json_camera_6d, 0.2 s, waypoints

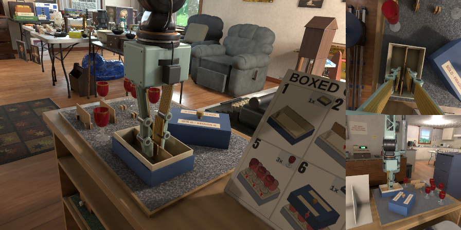R -48 71 606, -7 91 41, 78 -20 60, 20. Base. Camera 1169, 7 -91 -40
{"arm": {"position": [-0.048, 0.071, 0.606], "rotation": [-0.625, -0.358, 0.694, 0.777, -0.204, 0.595], "gripper": 0.020}, "base": [0.000, 0.000, 0.000]}

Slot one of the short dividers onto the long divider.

{"arm": {"position": [-0.047, 0.063, 0.602], "rotation": [-0.625, -0.358, 0.694, 0.777, -0.204, 0.595], "gripper": 0.020}, "base": [0.000, 0.000, 0.000]}
